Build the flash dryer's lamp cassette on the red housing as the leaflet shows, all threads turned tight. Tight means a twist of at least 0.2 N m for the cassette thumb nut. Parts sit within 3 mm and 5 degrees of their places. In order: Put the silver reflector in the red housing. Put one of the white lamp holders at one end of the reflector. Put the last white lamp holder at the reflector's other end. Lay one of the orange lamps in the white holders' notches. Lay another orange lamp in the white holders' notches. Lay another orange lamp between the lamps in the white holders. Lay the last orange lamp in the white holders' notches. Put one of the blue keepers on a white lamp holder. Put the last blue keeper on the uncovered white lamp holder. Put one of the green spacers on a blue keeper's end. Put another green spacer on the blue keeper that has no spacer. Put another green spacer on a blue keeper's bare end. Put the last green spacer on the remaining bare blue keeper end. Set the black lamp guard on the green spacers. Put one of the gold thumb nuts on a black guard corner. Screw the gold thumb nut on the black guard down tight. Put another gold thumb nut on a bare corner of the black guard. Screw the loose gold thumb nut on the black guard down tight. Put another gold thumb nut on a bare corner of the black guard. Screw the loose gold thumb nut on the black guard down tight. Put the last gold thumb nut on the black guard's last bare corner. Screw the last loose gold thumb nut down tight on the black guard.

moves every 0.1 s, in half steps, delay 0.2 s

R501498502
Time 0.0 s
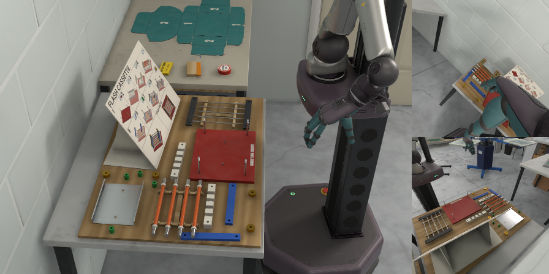C539 R586753545500600500400500492096t515488623i521606624m504606625r487607622l472604602e613664630

hold
Ri501500500r500489501l500498501
Ri502500500m501500500r500458494l502476507
Ri502500500m502500500r502437467l506446496
R499500502m502500500r503450448l507440468
Rl505463455
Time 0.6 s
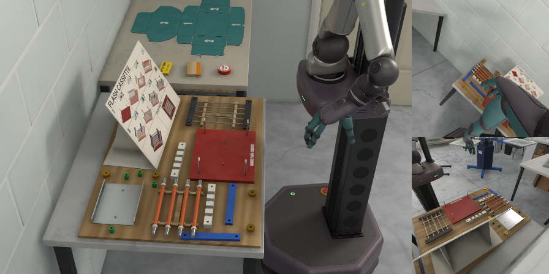C539 R586753545500600500400500492096t515488623i523605624m505606625r487576620l473588608e613664630

Rr501497480l501490465
Rl500500486
Rr500501495l500501494
R501494502
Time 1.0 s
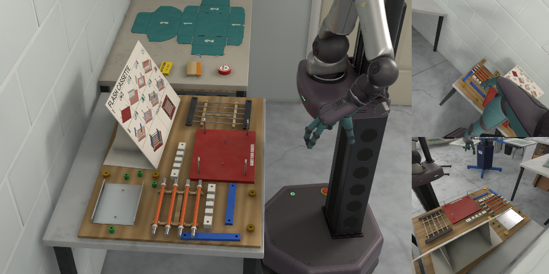C539 R586753545500600500400500492096t515488623i523606624m506606625r490539570l478539564e613664630

R501480502e499482498
R501462502e499464498
R501446502e500450500
R501438504e501446502
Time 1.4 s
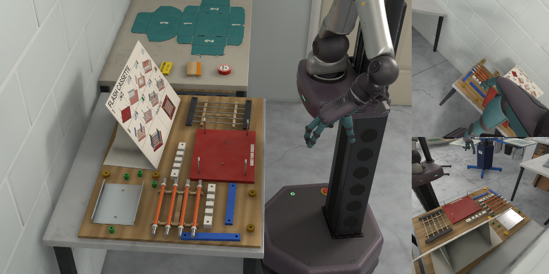C539 R586751545500600500400500492096t515488623i523606624m506606625r490540566l478539560e613664631

R501436502e501446502
R499440502e500446500
R499444502e499446498
R499450502e501448496
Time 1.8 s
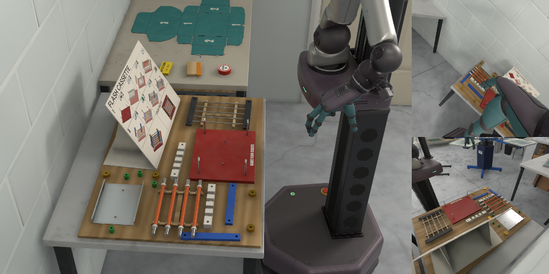C539 R586741545500600500400500492096t515488623i523606624m506606625r490540566l479539560e613655631

R501462502e502452493
hold
hold
hold
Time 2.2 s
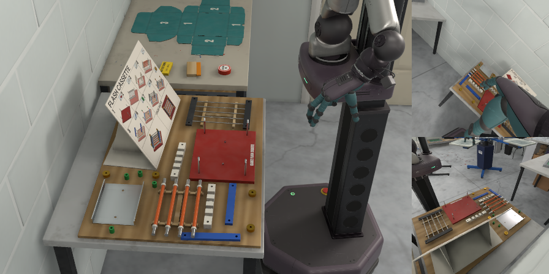C539 R586734545500600500400500492096t515488623i523606624m506606625r490540566l479539560e613646631

hold
B501501500
B505508500
B511519500
B518530500
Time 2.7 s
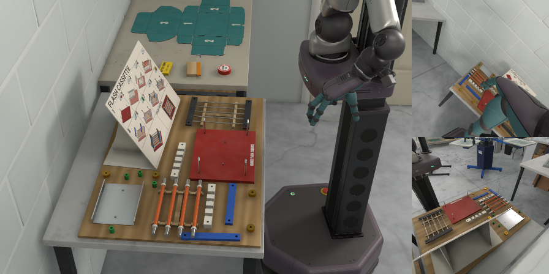C539 R586733545500600500400500492096t515488623i523606624m506606625r490540566l479539560e613644630

B523539500
B528547500
B530552500
B531553500
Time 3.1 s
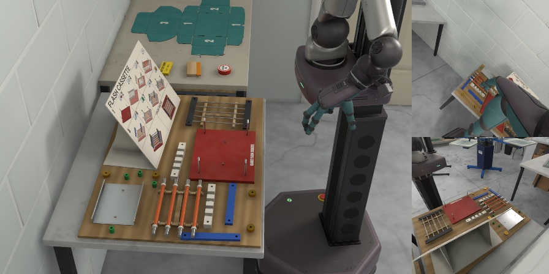C539 R580733532500600500400500492096t515488623i523606624m506606625r490540566l479539560e607645618

B531552500
B529549500
B526543499
B521534499
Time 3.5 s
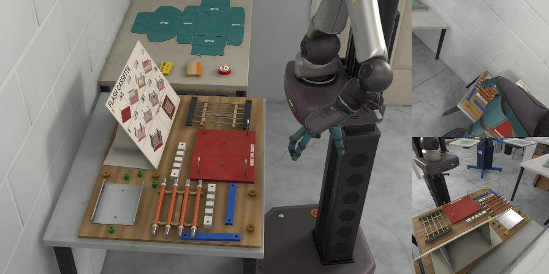C539 R568733508500600500400500492096t515488623i523606624m506606625r490540566l479539560e595644594

B515524500
B508514500
hold
hold
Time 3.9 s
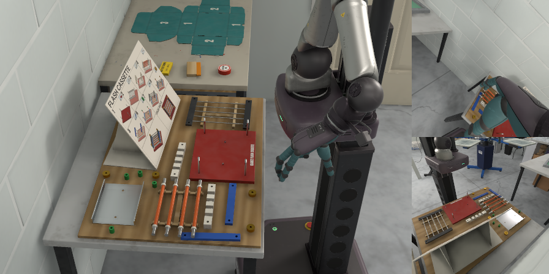C539 R559733491500600500400500492096t515488623i523606624m506606625r490540566l479539560e587644578

hold
hold
hold
hold
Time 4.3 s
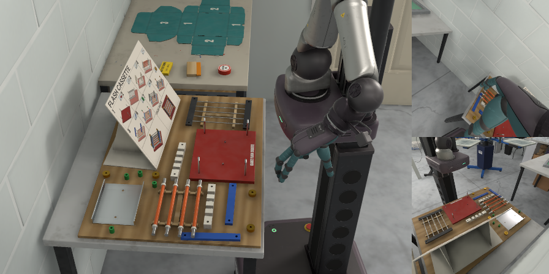C539 R559733491500600500400500492096t515488623i523606624m506606625r490540566l479539560e586644577

hold
hold
R486508510t500510501i500486501m500489500
R470518519t500512501i500485501m500488500e480498503
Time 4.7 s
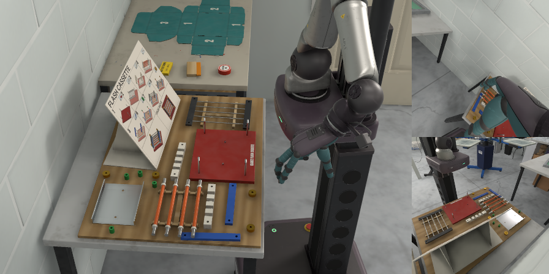C539 R559733490500600500400500493096t515488623i523606624m506606625r490540566l479539560e586644576

R443532534499502498500t500514501i501488500m500488500
R424544546499502496500t500512500i501489500m500488500
R407554555501504496500t500512500i500488500m500488500
R399560561501504496500t500512500i500488500m500488500
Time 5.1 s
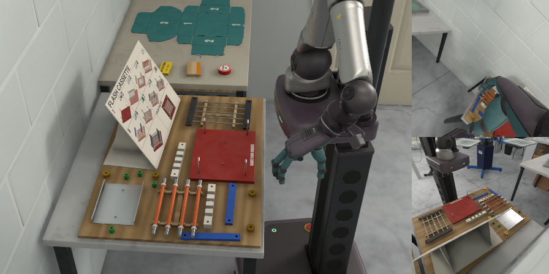C539 R555736493500600500400500493078t515500624i523591625m506594625r490540566l479539560e584644577

R395562562501504496500t500511500i500488500m500488500
R393562565498504494500t500510500i500488500m500488500
R393562565t500509500i500488500m500488500e481506484
R393564565499504496500t500509500i500494500m500489500
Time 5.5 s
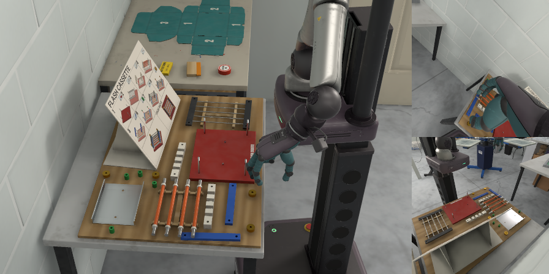C539 R539746502503600501400503495048t515515625i524576626m506579625r490540566l479539560e580644578

R393564565501504496500t500509500i500496500m500495500
R393564565501504496500t500504500i500499500m500497500
R393562565499504496500t500500499i500499500
R393562565499504496500t500504499i499497499m500496499r500500499l500500499
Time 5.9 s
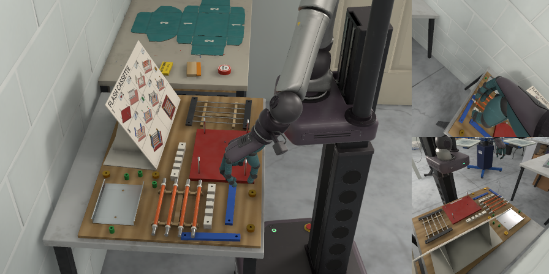C539 R521757512506600500400506497025t515526625i524565626m506566626r490540566l479539560e576645575

R393562565499504496500t499500500i500499500m500499500r499500500l501500500
R393562565499504496500t500505499i500498499m500498499r500500499l500500499
R393564565499504496500t500500501i500502500m500501500r500500501l500500501
R395562564499504496500
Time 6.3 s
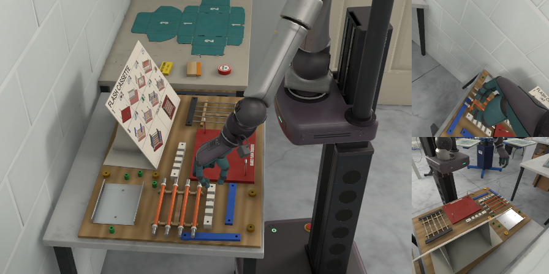C539 R503767523509600500400509499019t515529624i523563625m506563625r490540566l479539559e567648569

R395564564501504496500
R395562564
R393562565499504496500r500500499l501500500
R395562564499504496500
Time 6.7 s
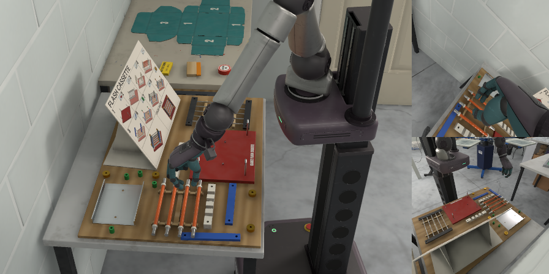C539 R485778533512599500401512501021t515529625i523564625m506564625r490540567l478539560e553654564

R395562564499504496500
R395564564499504496500
R395564564499504496500
R393562565499504496500
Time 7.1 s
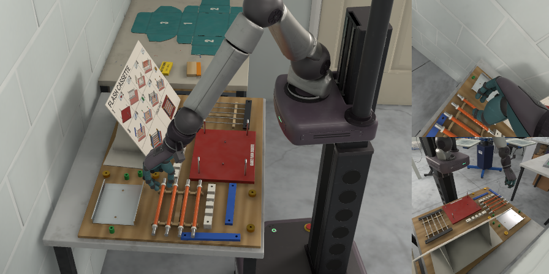C539 R467789543515599500401515503021t515529625i523564625m506564625r490540566l479539560e535663566

R395562564499504498500
R395562564499504498500
R395562564499504496500e410584573
R395564564499504496500e415592582
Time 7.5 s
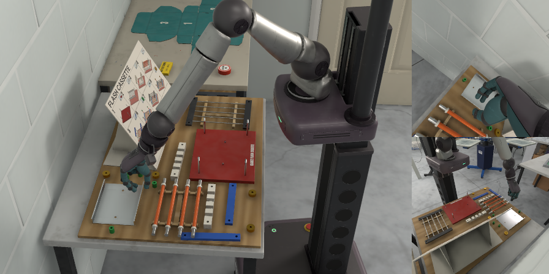C539 R449800554518598499402518505021t515529625i523565625m506564625r490540566l479539560e518674574

R395564564499504496500
R397564564499504496500
R406562557499504496500
R419558552498504499500
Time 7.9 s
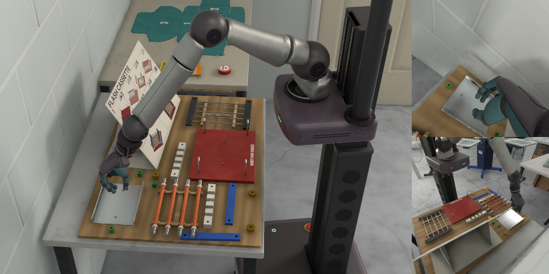C539 R431811564520598499402520507021t515529625i523565625m506564625r490540566l479539560e503689586

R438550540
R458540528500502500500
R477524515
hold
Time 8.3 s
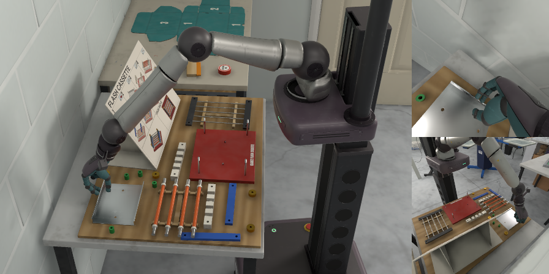C539 R417821572522597498403523509021t515529625i523565625m506564625r490540566l479539560e495706596

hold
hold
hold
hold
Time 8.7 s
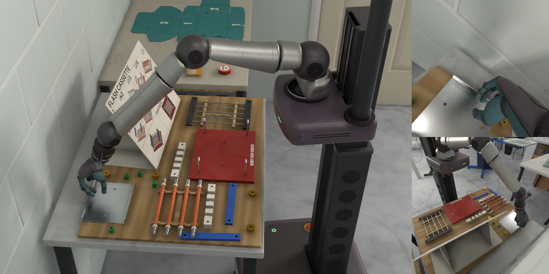C539 R413825574523597498403523510021t515529625i523565625m506564625r490540566l479539560e494711597

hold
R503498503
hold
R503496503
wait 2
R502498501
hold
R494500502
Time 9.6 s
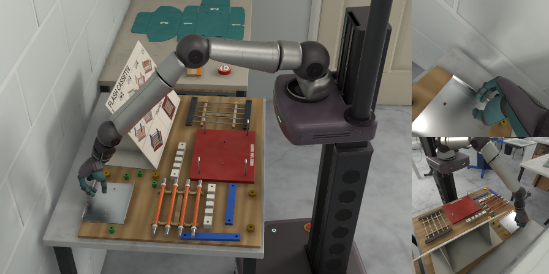C539 R414824574523597498403523510021t515529625i523565625m506564625r490540566l479539560e494710597

R478500502
R463502502498502501500
R454504500
R461502501
hold
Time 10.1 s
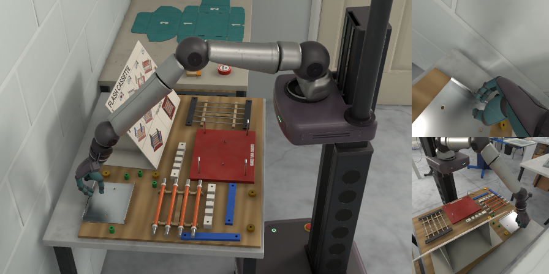C539 R411825574523597498403523510021t515529625i523565625m506564625r490540566l479539560e493714597

hold
hold
hold
hold
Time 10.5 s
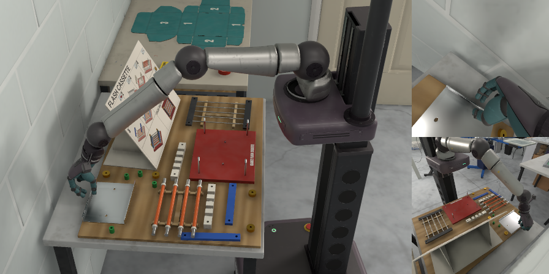C539 R405825574523597497403523510021t515529625i523565625m506564625r490540566l479539560e493720598

R502502501
R502504501
R502506501
R501508502
R502510501
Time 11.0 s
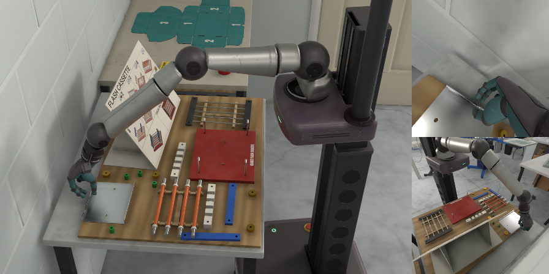C539 R405826574522597497403523510021t515529625i523565625m506564625r490540566l479539560e493721597

R502512501
R502512501
R502512501
R502510501
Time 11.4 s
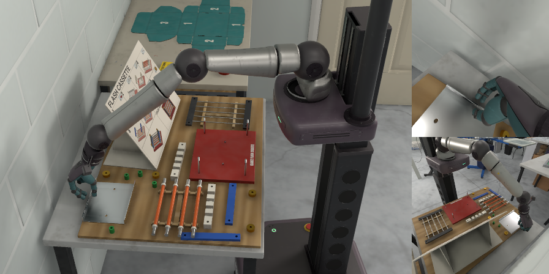C539 R405828574522597497403523510021t515529625i523565625m506564625r490540566l479539560e492722597

R502508501
R501506502
R501506502
R502506501
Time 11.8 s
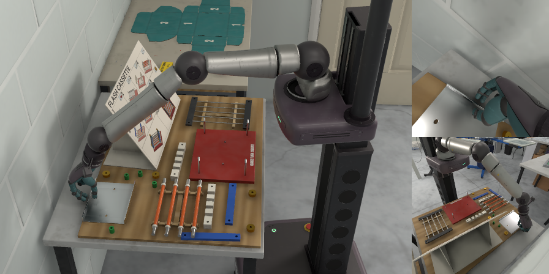C539 R405830574522597497403523510021t515529625i523565625m506564625r490540566l479539560e492724597

R502508501
R502508501
R503508503
R502506501
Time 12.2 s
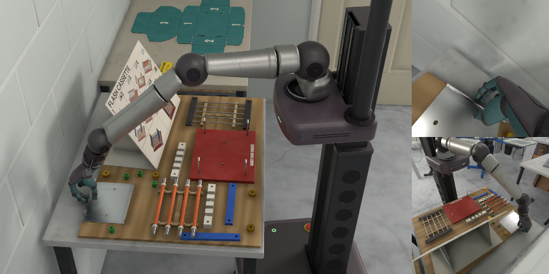C539 R405831574522597497403523510021t515529625i523565625m506564625r490540566l479539560e492726597

R502506501
R502506501
R502506501
R502508501t500501499
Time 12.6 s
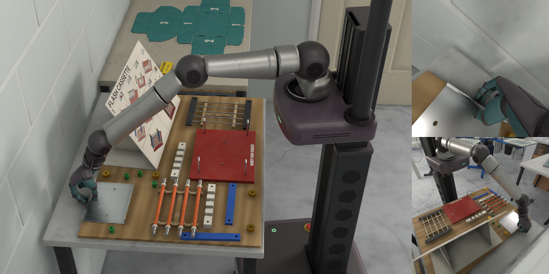C539 R405833574522597497403523510021t515529625i523565625m506564625r490540566l479539560e492727597

R502498501
hold
hold
hold
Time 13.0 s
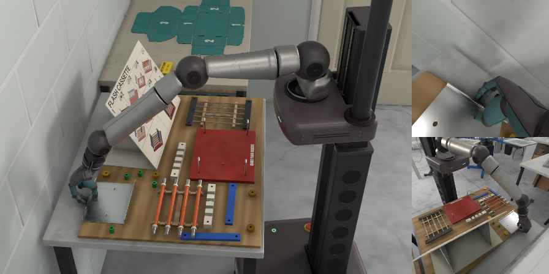C539 R405833574523597497403523510021t515528624i523565625m506564625r490540566l479539560e492728597

Rt501501500
Rt500501500
R503498503t500504500i500496500m500496500
hold
Rt500504500i500496500m500495500
Rt500504500i500496500m500495500
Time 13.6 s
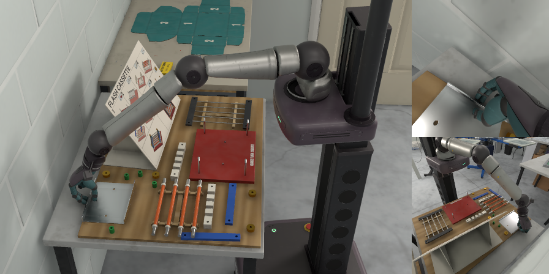C539 R405833574522597497403523510019t515530624i523564625m506563625r490540566l479539560e492728597

Rt500504500i500496500m500495500
Rt500505500i500496500m500495500
Rt500505500i500495500m501500500
Rt500506499i500495500
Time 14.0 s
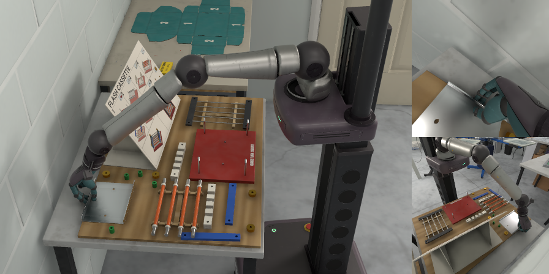C539 R405833574522597497403523510010t515533625i523558625m506557625r490540566l479539560e492727597

Rt500508499i500499500m500501499
Ri500501500
Rt500507499
Rt500505498i499495498m500498499l500500499
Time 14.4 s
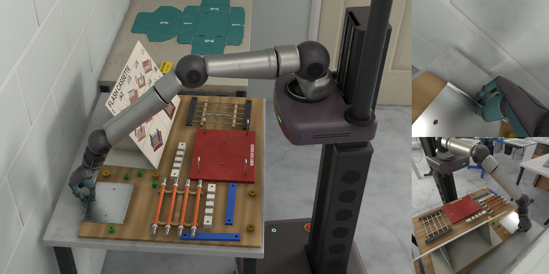C539 R405832574522597497403523510005t515536625i524555626m507557625r490540566l479539560e492727597

Rt500509496i499492497m500495498r500500498l500500497
Rt501514494i498490496m499493497r500500497
Ri498491497r500500497l501500497
Rt501513495r500500497
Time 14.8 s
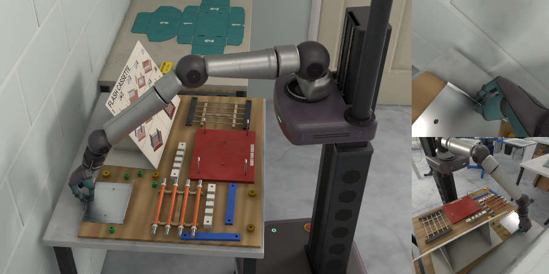C539 R405832574522597497403523510000t515540624i524555625m507556624r490540565l479539558e492727597

R502500501m500495498r500500497l501500498
R502484501r500500497l500500498
R506464500
R524440497t502513495r500501497l500500498
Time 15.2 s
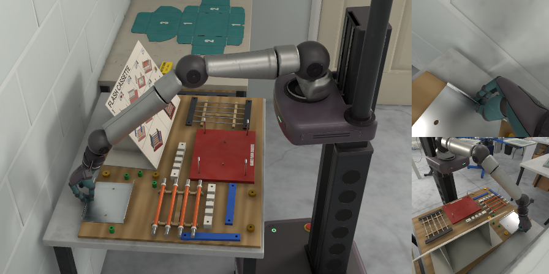C539 R405832574522597497403523510000t515541624i524555625m506555624r490540561l479539555e492727597

R550424492
R586428487r500501498l500501498
R613438481
R633454480r499501499
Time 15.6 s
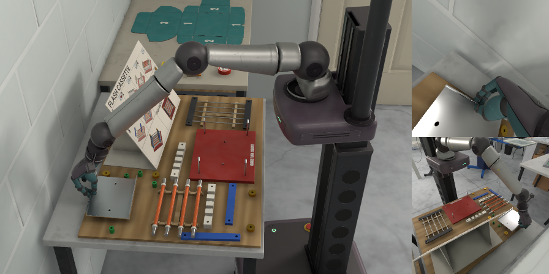C539 R410823573522598497403522510000t515540624i524554625m506555624r490540558l479540553e493716597

R642462481
R647468492r500501499l500501499
R647468507
R642468527
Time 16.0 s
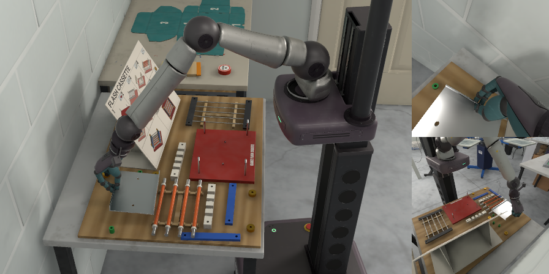C539 R431816570521598497403522510000t515540624i524554625m506555624r490541557l478541552e500693590

R636468547r499501499
R626468567
R619470583
R608470597
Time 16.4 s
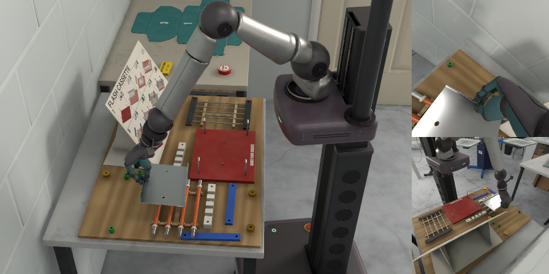C539 R454810574521598497403522510000t515540624i524554625m506555624r490542556l478541551e511678581

R598472608501498498500
R590472616e523458546
R587474619
R587476619
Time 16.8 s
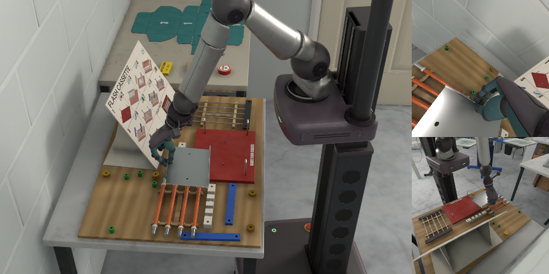C539 R472806590522598498403522510000t515540624i524554625m506555624r489542556l478541551e519668582

R587480619
R585496618
R581514612
R568540595
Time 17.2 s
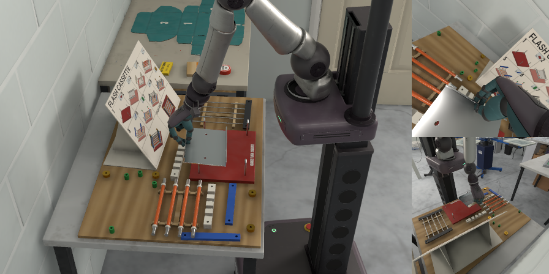C539 R486802610522598498403522510000t515540624i524554625m506555624r489542556l478541551e522662591

R555560578e430570524
R540578555e420594510
R529586538e422606503
R519582522e434600500
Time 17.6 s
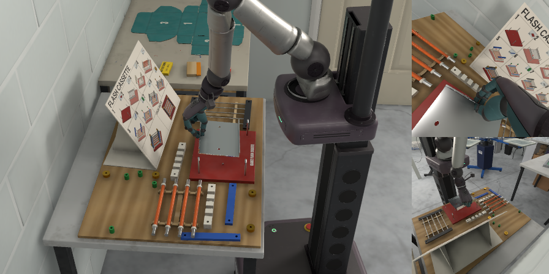C539 R497809626522597498403523510000t515540624i524554625m506555624r489542556l478541551e515668598

R510568512e451582497
R505542505500500500500e472552497
R502520501
hold
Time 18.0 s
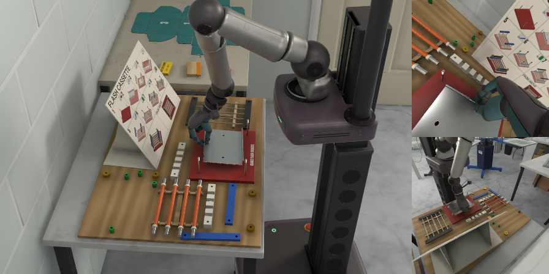C539 R499822629523597498403523510000t515540624i524554625m506555624r489542556l478541551e503684598

hold
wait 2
R501500502499502496500
R500500500498504494500
R502500499498504492500
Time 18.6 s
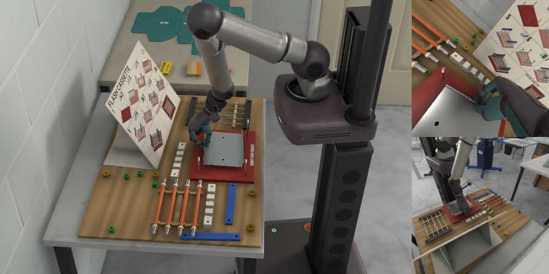C539 R499824629523597498403523509000t515540624i524554625m506555624r489542556l478541551e502687598

R502500499497504490500
R502500499497506490500
R500500500497506490500
R502500499500506492500
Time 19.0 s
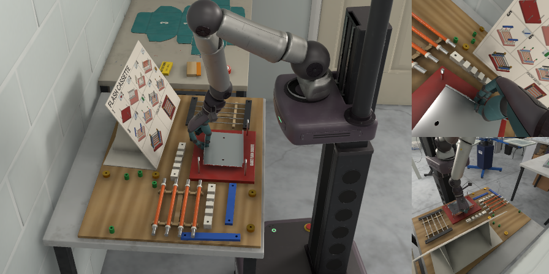C539 R500824629526596496404527511000t515540624i524554625m506555624r489542556l478541551e502686600

R502502499500504492500
R502506501
R501510502
R502512501
